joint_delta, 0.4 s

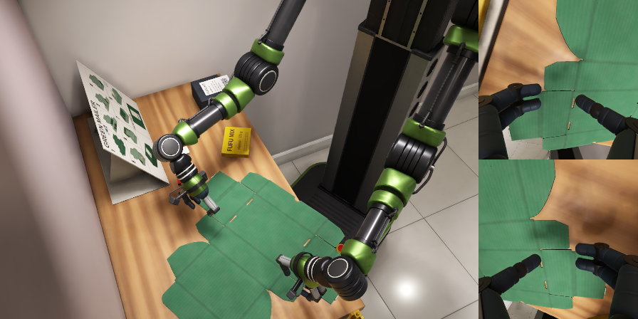R joints 6 30 55 51 -92 83, 637 -169 62, 0 19 -98, 0 -98 -19, 46, tips 0 -32 129, 12 31 131, -12 31 131. L joints 7 30 55 51 -92 82, 637 176 62, 0 -19 -98, 0 -98 19, 46, tips 0 32 129, 12 -31 131, -12 -31 131. Torso joints 699. Base. Camera 1060 364 1158, -46 -41 -79, -66 75 -1

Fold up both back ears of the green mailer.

R500497514500493508501t500500500i500500500m500500500 L500497515500493509501t500500500i500500500m500500500 T461 B500500500
